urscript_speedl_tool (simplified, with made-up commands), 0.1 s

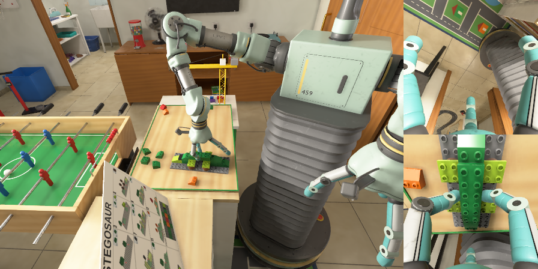R -28 642 668, 2 100 -4, 64 2 77, 92, tips 0 -25 148, 22 13 147, -98 57 126. L 270 368 221, 0 100 0, -84 0 54, 142, tips 0 82 147, 71 -41 147, -71 -41 147. Base. Camera 708, -3 62 78, 100 5 0

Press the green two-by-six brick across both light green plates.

right: speedl(in_tool([-0.001, -0.009, 0.011, 0.00, 0.00, 0.00]), a=5)
right: rq_move(117)
right: set_thumb([0.000, 0.000, 0.000])
right: set_index([0.000, 0.000, 0.000])
right: set_middle([0.000, 0.000, 0.000])
left: speedl(in_tool([0.000, 0.000, 0.000, 0.00, 0.00, 0.00]), a=5)
left: rq_move(0)
left: set_thumb([0.000, 0.000, 0.000])
left: set_index([0.000, 0.000, 0.000])
left: set_middle([0.000, 0.000, 0.000])
set_base([0.000, 0.000, 0.00])
